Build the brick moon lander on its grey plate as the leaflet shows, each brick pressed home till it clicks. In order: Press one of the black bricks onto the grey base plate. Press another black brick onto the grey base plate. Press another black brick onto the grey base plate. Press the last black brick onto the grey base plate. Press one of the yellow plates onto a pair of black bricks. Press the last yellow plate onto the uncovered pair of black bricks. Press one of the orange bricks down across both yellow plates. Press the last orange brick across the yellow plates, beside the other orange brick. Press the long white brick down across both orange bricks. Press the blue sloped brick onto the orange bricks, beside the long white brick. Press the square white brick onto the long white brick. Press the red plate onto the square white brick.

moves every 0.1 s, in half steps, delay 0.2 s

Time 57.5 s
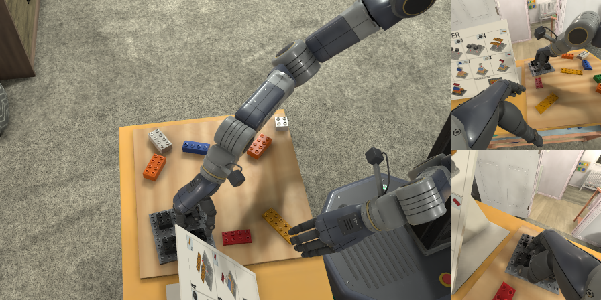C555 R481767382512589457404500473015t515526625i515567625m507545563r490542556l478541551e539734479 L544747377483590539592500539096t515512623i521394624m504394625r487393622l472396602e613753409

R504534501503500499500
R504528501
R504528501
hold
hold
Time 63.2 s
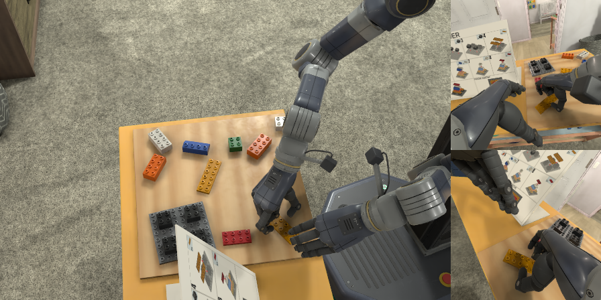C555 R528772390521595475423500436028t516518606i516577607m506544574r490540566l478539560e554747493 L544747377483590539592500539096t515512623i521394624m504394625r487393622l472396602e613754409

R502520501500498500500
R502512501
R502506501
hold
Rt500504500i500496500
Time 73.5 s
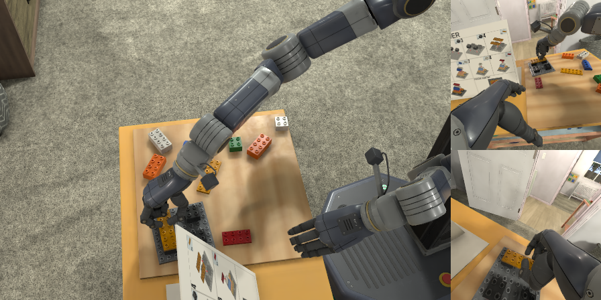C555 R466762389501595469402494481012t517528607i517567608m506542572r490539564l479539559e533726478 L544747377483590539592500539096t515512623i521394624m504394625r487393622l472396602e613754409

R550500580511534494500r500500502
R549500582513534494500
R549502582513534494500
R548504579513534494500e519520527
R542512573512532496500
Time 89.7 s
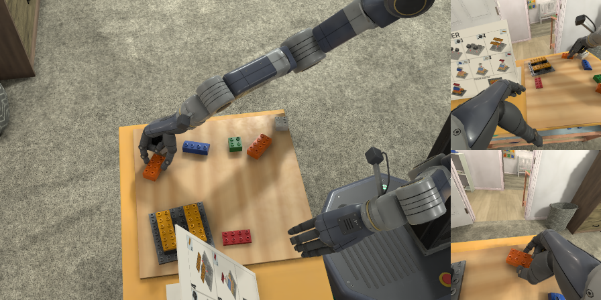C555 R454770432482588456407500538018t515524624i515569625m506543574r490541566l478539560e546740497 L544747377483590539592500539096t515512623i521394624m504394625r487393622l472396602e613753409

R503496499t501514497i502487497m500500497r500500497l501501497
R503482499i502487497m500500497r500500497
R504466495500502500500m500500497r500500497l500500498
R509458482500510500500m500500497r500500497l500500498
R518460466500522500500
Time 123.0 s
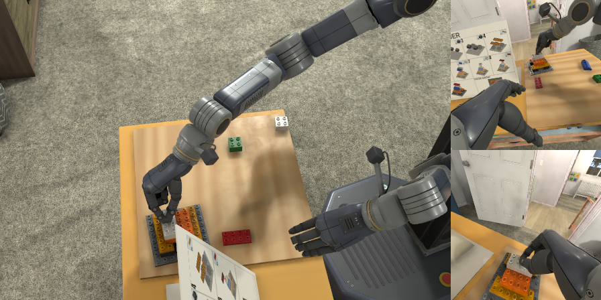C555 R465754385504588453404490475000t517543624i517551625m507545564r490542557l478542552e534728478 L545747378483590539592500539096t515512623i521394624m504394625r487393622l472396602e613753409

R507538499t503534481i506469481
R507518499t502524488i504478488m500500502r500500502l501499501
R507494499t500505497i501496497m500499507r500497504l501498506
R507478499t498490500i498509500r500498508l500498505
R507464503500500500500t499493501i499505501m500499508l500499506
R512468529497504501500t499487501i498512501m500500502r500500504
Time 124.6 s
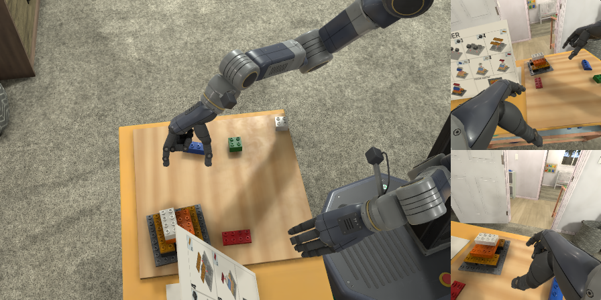C555 R477753428496584447400496502054t515499625i515593626m506544574r490540566l479539559e557747503 L544747377484590539592500539096t515512623i521394624m504394625r487393622l472396602e613754409

R528514597495516496500
R525524583497514497500
R519532566497512497500
R511536537
R506532513500502500500
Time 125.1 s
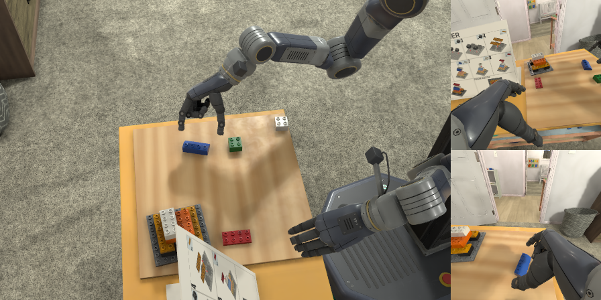C555 R483758452490582443401500516054t515499625i515594626m506544574r490540566l479539559e578756503 L544747377483590539592500539096t515512623i521394624m504394625r487393622l472396602e613754409

R501520503
hold
hold
R503498499
B501501500
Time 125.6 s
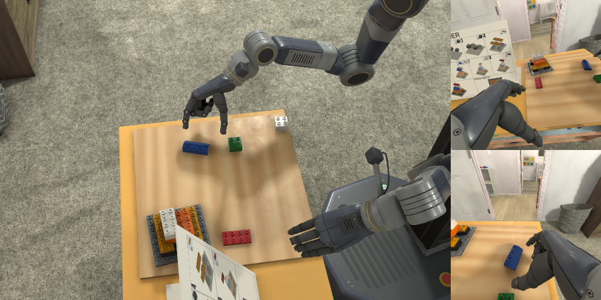C555 R483763454490582444402500517054t515499625i515594626m506544574r490540566l479539559e581757501 L544747377483590539592500539096t515512623i521394624m504394625r487393622l472396602e613754409

B507505500
B517511500
B522514500
B517511500
hold
hold
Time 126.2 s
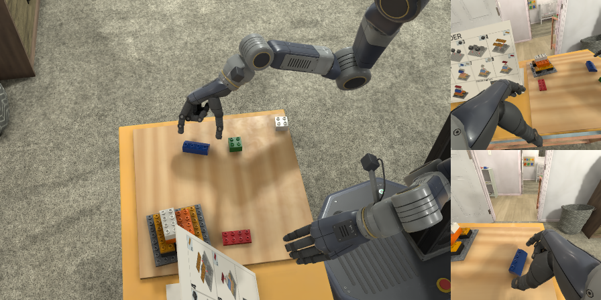C555 R478763446490582444401500517054t515499625i515594626m506544574r490540566l479539559e576757494 L539747370484590539592500539096t515512623i521394624m504394625r487393622l472396602e607753401

L511492511497500501500
hold
hold
hold
L501500498
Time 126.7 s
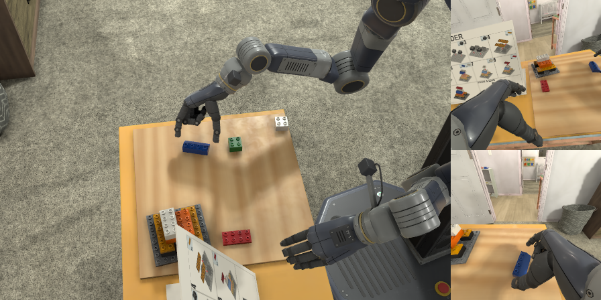C555 R478763446490582444402500517054t515499625i515594626m506544574r490540566l479539559e576757494 L539747370484591539592500539096t515512623i521394624m504394625r487393622l472396602e608754402

hold
hold
hold
R502512501
R502524501
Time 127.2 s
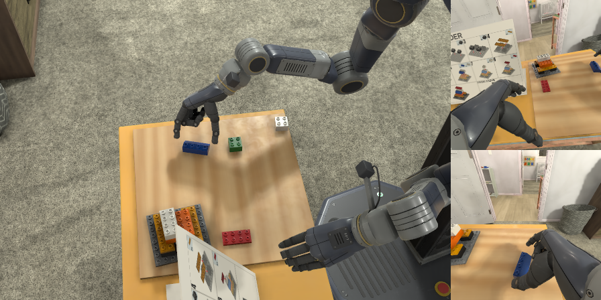C555 R478763446490582444401500517054t515499625i515594626m506544574r490540566l479539559e576757494 L539747370484591539592500539096t515512623i521394624m504394625r487393622l472396602e608754402

R502530501
R502528501t500502500i500498500
R503522499t500503500i500497500
R503514499i500497500
Rt500502500
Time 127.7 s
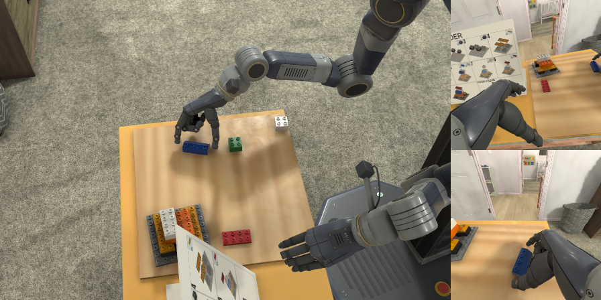C555 R478770446490582443401500517052t515501625i515592626m506544574r490540566l479539559e580758491 L539747370484591539592500539096t515512623i521394624m504394625r487393622l472396602e608754401

Ri500498500
Rt500506500i500493500m501500498r500500498l500500498
Rt500502500i500497500m501500500r500499500l500499500
Rt500502500i500497500m500500501r500500501l500500501
R502500501t500502500i500497500r500500501
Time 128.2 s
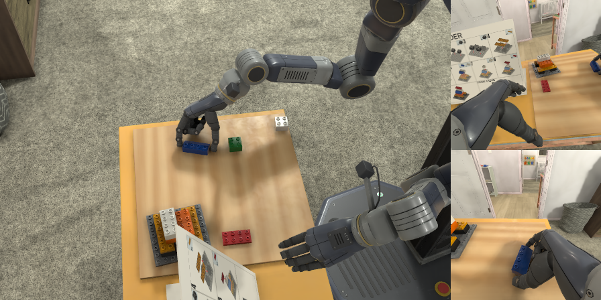C555 R478771446490582444401500517044t515506625i515586626m506544573r490540565l479539558e580758491 L539747370484591539592500539096t515512623i521394624m504394625r487393622l472396602e608754401

hold
Ri500497500
Rt500499500i500499500
Rt500506500i500493500m500500498r500500498l500500498
Rt501512499i501488499m500500497r500500497
R501490498t500515499i501486498m500500497r500500497l501500497
R501474498t500516499i501485498m500500497r500500497
R502460490500506500500t500516499i501485498m500500497r500500497l501501497
R503456471500518500500m500500497r500500497
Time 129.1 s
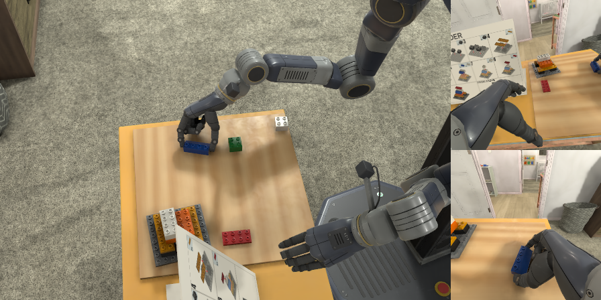C555 R478770446490582444402500517040t515508625i515582625m506544571r490540563l479539557e579758491 L539747370484591539592500539096t515512623i521394624m504394625r487393622l472396602e608754402

R502462451500526500500m500500497r500500497l500500498
R503472439500532500500t501516499m500500497r500501497l500500498
R503478434500534500500
R501478432500536500500m500500497r500501498l500501498
R501480432500538500500e425478479
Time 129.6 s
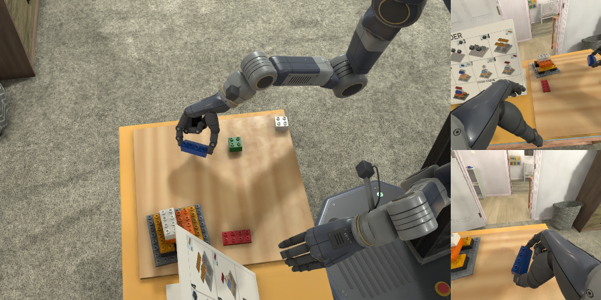C555 R478760435478582447407500538040t515508625i515581625m506544567r490541559l479540553e571756490 L539747370484591539592500539096t515512623i521394624m504394625r487393622l472396602e608754401

R501480432500538500500
R501478434500536500500m500501498r499501499l500501499
R501478434499536502500
R501478432499536502500
R501478432498536499500r500502499
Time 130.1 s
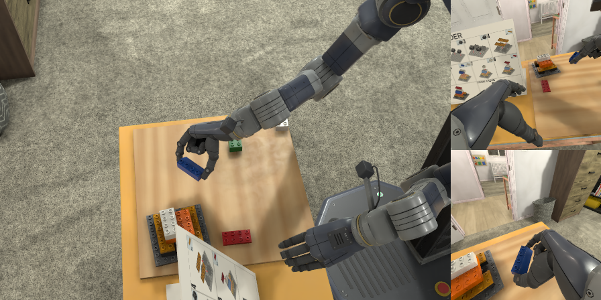C555 R477755415460582460429499570040t515508625i515581625m506545563r490542556l478542551e550748478 L539747370484591539592500539096t515512623i521394624m504394625r487393622l472396602e608754401

R501480432498536499500
R501480432500536500500
R500478431500536500500
R500478431500536500500
R502494441500530500500
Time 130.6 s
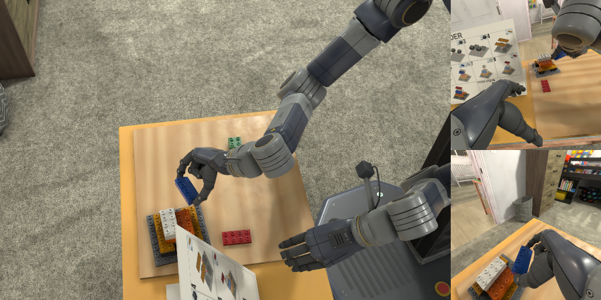C555 R476749396448582476457500590040t515508625i515581625m506545563r490543556l478542551e540734452 L539747370484591539592500539096t515512623i521394624m504394625r487393622l472396602e608754402

R502520458500522500500
R501536477500514500500
R500538494
R501528503
R503514503
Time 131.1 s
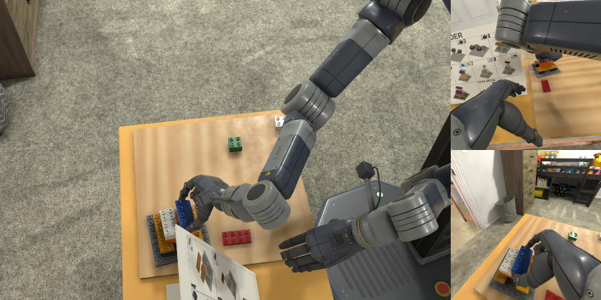C555 R476754386444582486475499597040t515508625i515581625m506545563r490543556l478542551e542724436 L539747369484591539592500539096t515512623i521394624m504394625r487393622l472396602e608754401

hold
R501498503
hold
hold
hold
R501498503
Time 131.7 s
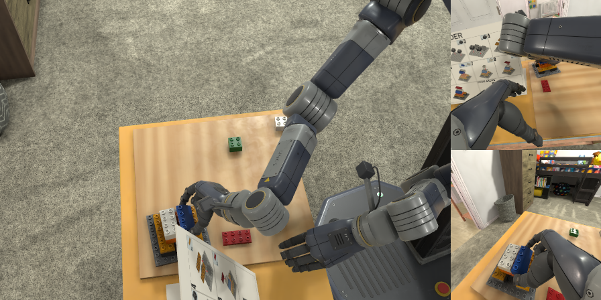C555 R476756386444582486475500597040t515508625i515581625m506545563r490543556l478542551e543725437 L539747370484591539592500539096t515512623i521394624m504394625r487393622l472396602e608754401

hold
R501498503
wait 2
R497500503498500499500e491494505
R491502505
R493504506
R499504502500498500500
R502506501
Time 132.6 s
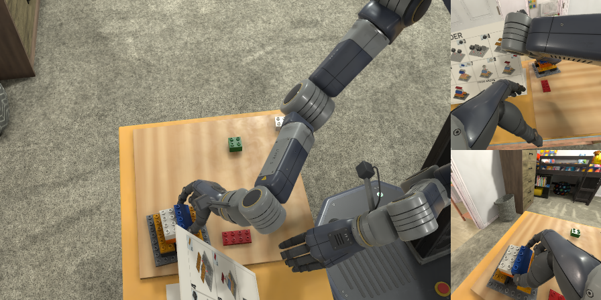C555 R474757387445582485475500597040t515508625i515581625m506545563r490543556l478542551e541725438 L539747370484591539592500539096t515512623i521394624m504394625r487393622l472396602e608754402

R502506501
R502510501t502516499
R502514501
R504514501
hold
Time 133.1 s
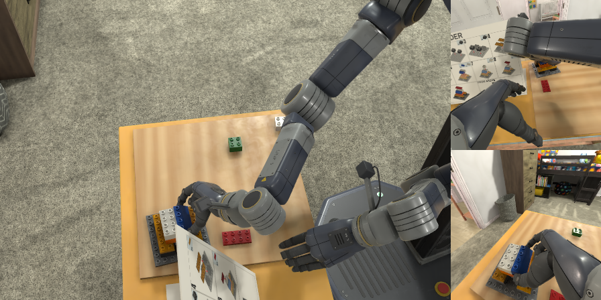C555 R475758387444582485474500597040t516509625i515582625m506545563r490543556l478542551e542725438 L539747370483591539592500539096t515512623i521394624m504394625r487393622l472396602e608754402

hold
R501512503
R501510503
R501506503
R501500503
R501494503t498515499
R501488503
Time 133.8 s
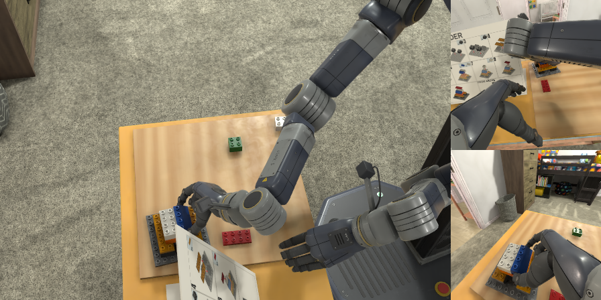C555 R475758387445582485474500596040t517509625i516582625m506545563r490543556l478542551e542725438 L539747370484591539592500539096t515512623i521394624m504394625r487393622l472396602e608754402

hold
R502492501
Rt502516499
hold
hold
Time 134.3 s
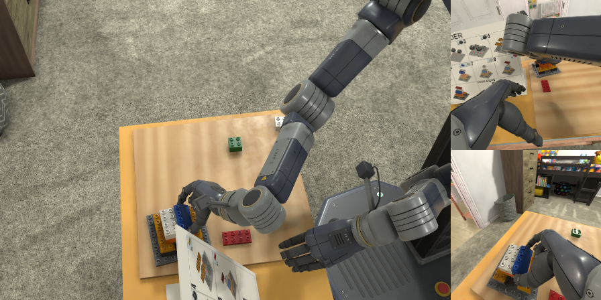C555 R475756387445582485474500597040t515509625i515582625m506545563r490543556l478542551e542725438 L539747370484591539592500539096t515512623i521394624m504394625r487393622l472396602e608754401

R501500503
R501502503502500501500
R501504503
hold
R501504503
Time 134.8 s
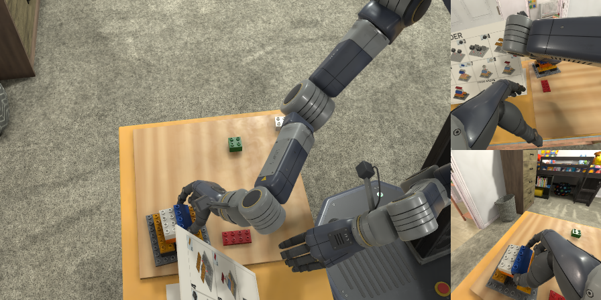C555 R475757387445582486474499597040t515509625i515582625m506545563r490543556l478542551e542725438 L539747370484591539592500539096t515512623i521394624m504394625r487393622l472396602e608754402

R501508503
R501512503
R501516503
R501516503t499516499
hold
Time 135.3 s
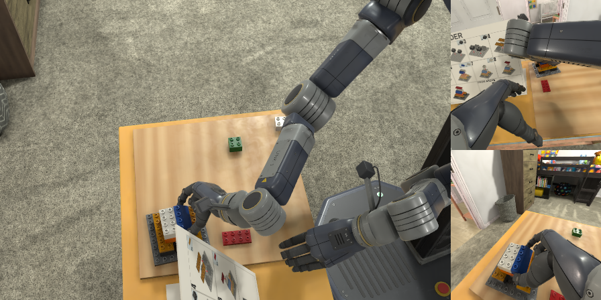C555 R475758387444581485474499597040t517509625i516582625m506545563r490543556l478542551e542725438 L539747370483591539592500539096t515512623i521394624m504394625r487393622l472396602e608754402

hold
R499506502
R499500502
R499496502
R501490503
hold
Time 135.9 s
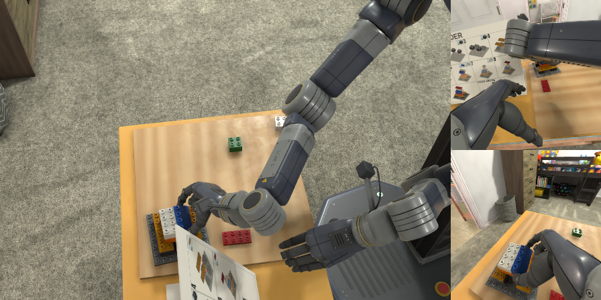C555 R474758387444582486474499597040t516509625i515582625m506545563r490543556l478542551e542725438 L539747370484591539592500539096t515512623i521394624m504394625r487393622l472396602e608754402

hold
hold
hold
hold
R501494503502500501500
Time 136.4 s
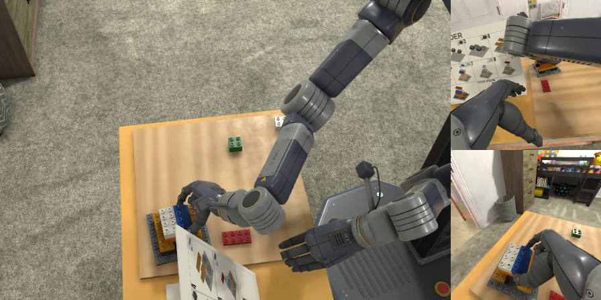C555 R474757387445582486474499597040t515509625i515582625m506545563r490543556l478542551e542725438 L539747370484591539592500539096t515512623i521394624m504394625r487393622l472396602e608754402

hold
R502496501501500503500
R502500501
R501504503
R501506503
R501510503
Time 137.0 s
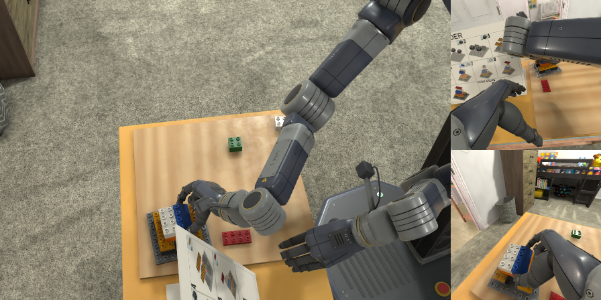C555 R474757387444582487474498597040t514509625i515582625m506545563r490543556l478542551e542725437 L539747370484591539592500539096t515512623i521394624m504394625r487393622l472396602e608754402

R502512501
R504512501
hold
hold
R501502503
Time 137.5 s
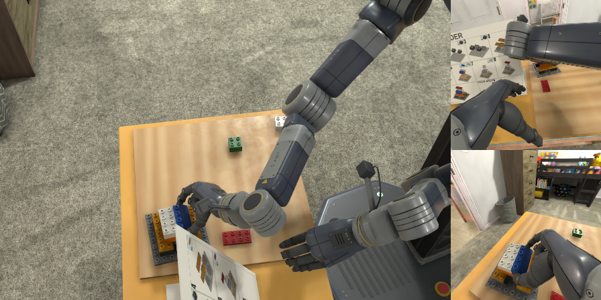C555 R474758387443581486474498597040t516509625i516582625m506545563r490543556l478542551e542725438 L539747370484591539592500539096t515512623i521394624m504394625r487393622l472396602e608754402

R501496503
R501492503t498515499i501484499
R502486501
hold
hold
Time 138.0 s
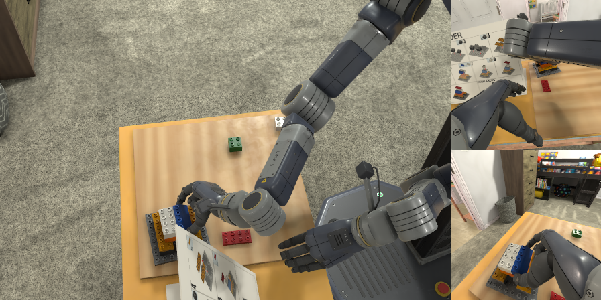C555 R474757387444582487474498597040t514509625i515582626m506545563r490543556l478542551e542725438 L539747370484591539592500539096t515512623i521394624m504394625r487393622l472396602e608754402

hold
R501498503t502515499i501484498
hold
R501496503
R501494503
R501494503499502502500
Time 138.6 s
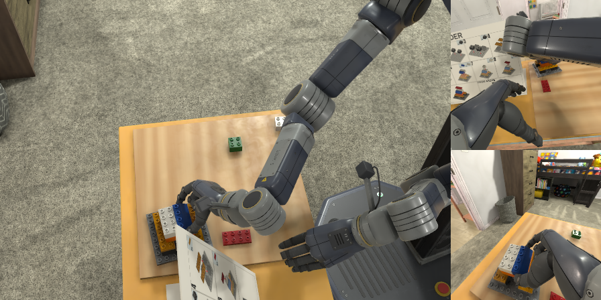C555 R474756387444582487474498597040t514509625i515582626m506545563r490543556l478542551e542725438 L539747370484591539592500539096t515512623i521394624m504394625r487393622l472396602e608754402

R502498501
R502502501
R502506501
R503510503
R503512503
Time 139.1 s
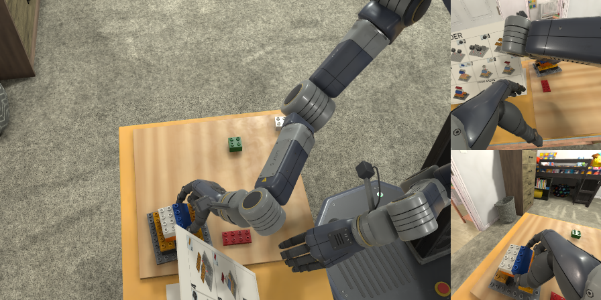C555 R474757387443581487475498597040t514509625i515582626m506545563r490543556l478542551e542725437 L539747370484591539592500539096t515512623i521394624m504394625r487393622l472396602e608754402

R501508503
hold
hold
R502498501
R502492501
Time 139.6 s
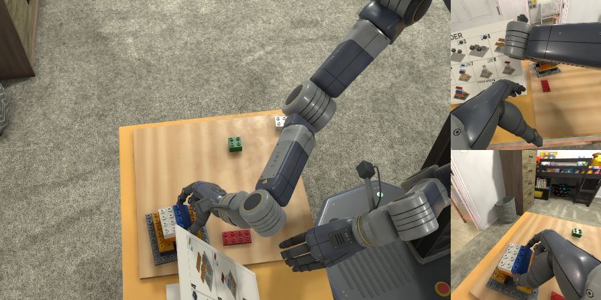C555 R474758388443581487475498597040t515508625i515582626m506545563r490543556l478542551e542725437 L539747370484591539592500539096t515512623i521394624m504394625r487393622l472396602e608754402

R501486503
R501482503
hold
Rt502516499
hold
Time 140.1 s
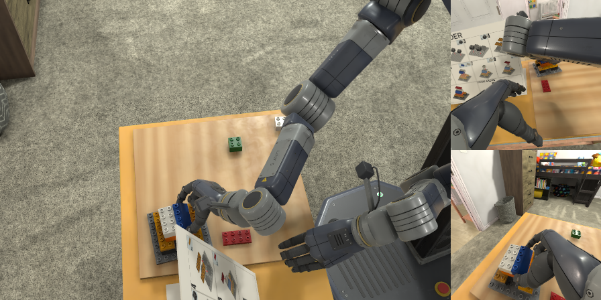C555 R474756388443581487475498597040t514508625i515582625m506545563r490543556l478542551e542725437 L539747370484591539592500539096t515512623i521394624m504394625r487393622l472396602e608754401

hold
hold
hold
hold
hold
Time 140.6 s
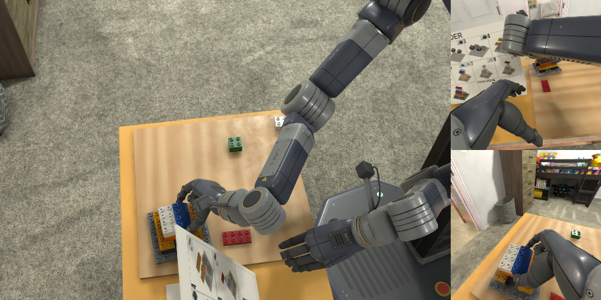C555 R474756388443581487475498597040t515508625i515582625m506545563r490543556l478542551e542725437 L539747370484591539592500539096t515512623i521394624m504394625r487393622l472396602e608754402

R503496503498500506500
R507494505496500511500
hold
R504500501
R502504501
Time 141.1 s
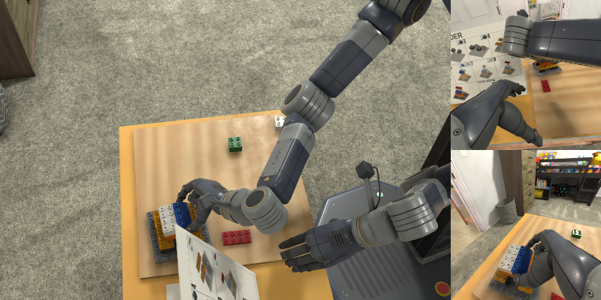C555 R475755388439578485475499597040t515508625i515582625m506545563r490543556l478542551e542727439 L539747370484591539592500539096t515512623i521394624m504394625r487393622l472396602e608754402

R502506501
R501510503
R502512501
R502508501
hold
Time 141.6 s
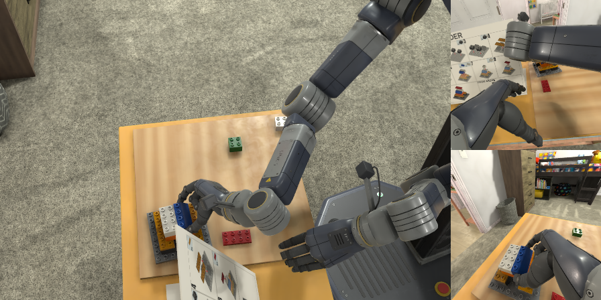C555 R474757388439578486475499597040t515508625i515582625m506545563r490543556l478542551e543727439 L539747370484591539592500539096t515512623i521394624m504394625r487393622l472396602e608754402

hold
R501498503t500508500i500492500
R501496503t499500500i499500500
R501492503t500499500i500501500
R502488501t500498500i500503500
R502474501t501497500i501503500
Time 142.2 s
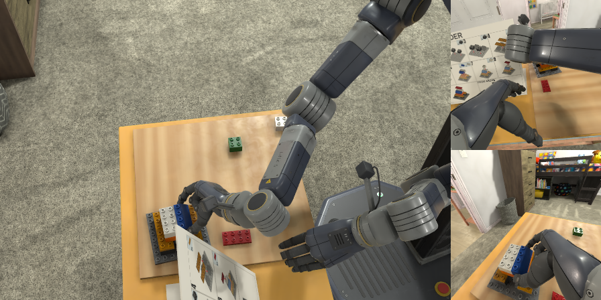C555 R475757388439578486475498597042t514507625i514583626m506545563r490543556l478542551e543727439 L539747370484591539592500539096t515512623i521394624m504394625r487393622l472396602e608754401

R502466501t501505500i501494500m500499512r500497510l501497508
R496474499499500493500t501521498i502479497m500499509r500497508l501498506
R491486494500502485500t502535495i503467493m500500503r500499503l500499502
R494494493t499500500i499500500m500500503r500500503l500500503
R501496498501500496500t499494501i498509502
